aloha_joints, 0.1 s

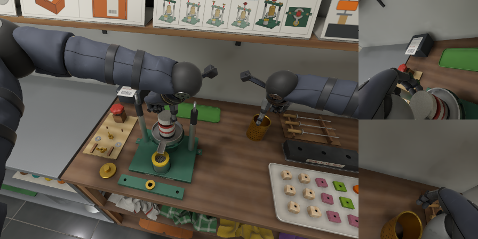R joints 96 44 -106 98 -125 79 -84, 612 -255 119, 0 0 -100, 81 -58 0, 84, tips 15 -3 125, 23 96 126, 6 97 126, -10 40 66, -21 39 59. L joints 107 22 -106 109 73 -100 129, 511 96 178, 1 0 -100, -71 -70 -1, 50, tips 15 -13 124, 24 -78 125, 6 -78 125, -10 -41 61, -22 -40 55. Torso joints 640. Base. Camera 130 9 572, 68 8 -73, 11 -99 0
[1.861, 0.380, -1.856, 1.904, 1.269, -1.741, 2.260, 0.52, 0.015, -0.013, 0.124, 0.024, -0.078, 0.125, 0.006, -0.078, 0.125, -0.010, -0.041, 0.061, -0.022, -0.040, 0.055, 1.667, 0.760, -1.844, 1.705, -2.183, 1.387, -1.458, 0.88, 0.015, -0.003, 0.125, 0.023, 0.096, 0.126, 0.006, 0.097, 0.126, -0.010, 0.040, 0.066, -0.021, 0.039, 0.059, 0.640, 0.000, 0.000, 0.000]

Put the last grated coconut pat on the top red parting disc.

[1.852, 0.375, -1.865, 1.906, 1.254, -1.740, 2.270, 0.36, 0.015, -0.016, 0.124, 0.024, -0.077, 0.125, 0.006, -0.076, 0.124, -0.010, -0.041, 0.060, -0.022, -0.040, 0.054, 1.668, 0.760, -1.844, 1.706, -2.183, 1.388, -1.457, 0.88, 0.015, -0.003, 0.125, 0.023, 0.096, 0.126, 0.006, 0.097, 0.126, -0.010, 0.040, 0.066, -0.021, 0.039, 0.059, 0.640, 0.000, 0.000, 0.000]
